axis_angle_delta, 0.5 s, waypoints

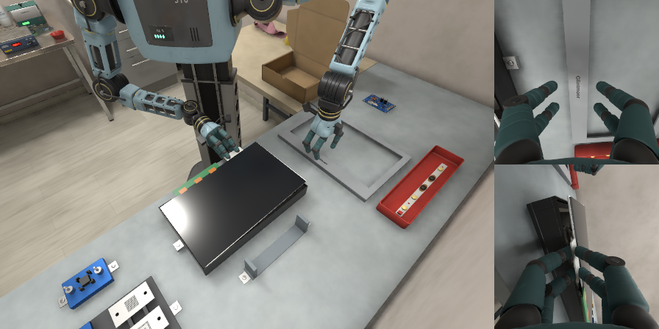R 278 163 46, 64 75 -17, 25 0 97, 0, tips 19 -9 130, 19 4 129, -19 8 130, -19 -4 130. L 230 440 57, -4 3 -100, -71 71 5, 54, tips 19 35 131, 19 -35 131, -19 -35 131, -19 35 131. Base. Camera 814 309 645, -63 -12 -76, -14 99 -3

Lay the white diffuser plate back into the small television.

right position: 0.0 0.1 -1.6; rotation: -0.91 -0.39 0.11 7.7; gripper: 0.4; thumb: 0.0 -0.5 0.0; index: 0.0 0.5 0.0; middle: 0.0 0.5 0.0; ring: 0.0 -0.5 0.1
left position: -0.4 0.4 -1.7; rotation: 0.09 0.01 1.00 2.4; thumb: 0.0 0.0 0.0; index: 0.0 0.0 0.0; middle: 0.0 0.0 0.0; ring: 0.0 0.0 0.0
base: 0.0 0.0 0.0
